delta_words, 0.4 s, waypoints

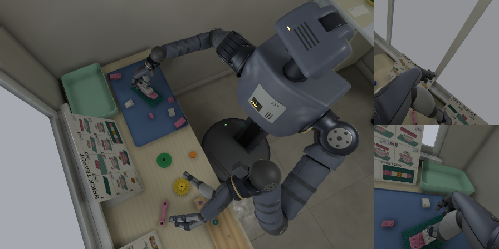R -239 1035 606, 0 96 -27, -100 0 -1, 25, tips 15 19 124, 15 75 125, 6 43 74, -10 40 66, -21 39 60. L -17 618 31, -84 48 27, 29 -4 96, 96, tips 15 12 123, 21 -106 124, 4 -106 125, -13 -107 122, -28 -104 102. Base. Camera 1160, 0 93 36, 100 0 0

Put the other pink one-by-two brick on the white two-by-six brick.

R right 28 down 7 near 49 tipnear 4 cw 25 tipleft 1 open 1t500500500i500500500m500500500r500500500l500501499 L right 0 B500500500
